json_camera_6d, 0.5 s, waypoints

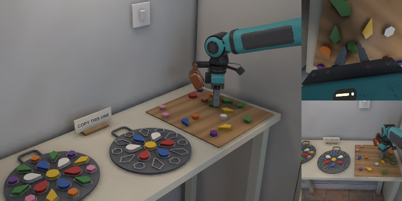R 254 1 1338, 2 91 42, -12 42 -90, 34. Camera 597, -2 -91 -42
{"arm": {"position": [0.254, 0.001, 1.338], "rotation": [0.992, 0.031, -0.123, -0.124, 0.419, -0.899], "gripper": 0.034}}

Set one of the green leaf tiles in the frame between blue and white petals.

{"arm": {"position": [0.253, 0.005, 1.339], "rotation": [0.992, 0.032, -0.122, -0.124, 0.419, -0.899], "gripper": 0.000}}
